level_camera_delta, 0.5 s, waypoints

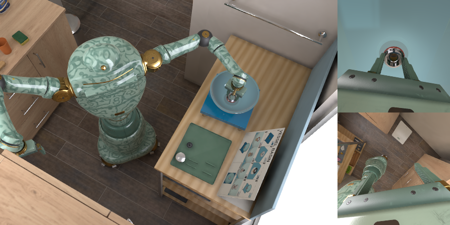R -605 1435 437, 0 100 0, -93 0 -37, 110. L 401 1668 877, 0 100 0, -81 0 59, 47. Base. Camera 1808, 2 91 42, 100 -2 0

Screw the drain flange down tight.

R501500500 L501502501501627501483 B500500500
